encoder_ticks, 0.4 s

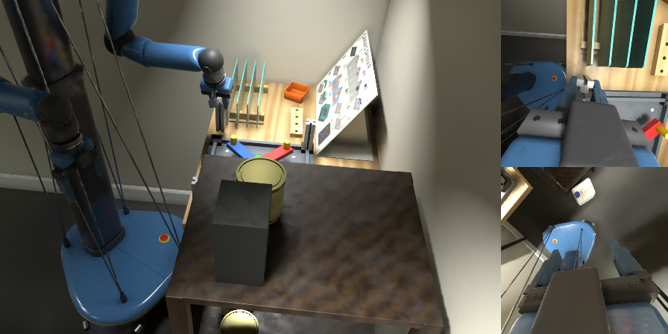R joints 0 -39 141 0 -94 0, 233 -216 188, 14 0 -99, 0 -100 0, 94. L joints 9 -23 121 -22 -102 96, 263 329 138, -12 35 -93, 94 34 0, 29. Torso joints 818. Base. Camera 1025 -688 1043, -39 62 -69, 84 55 2
2046,1609,3655,2047,974,2048,94,2154,1789,3429,1797,890,3145,29,818,0,0,2048

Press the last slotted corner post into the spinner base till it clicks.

2047,1609,3655,2047,975,2047,94,2136,1751,3485,1792,935,2985,19,818,0,0,2048
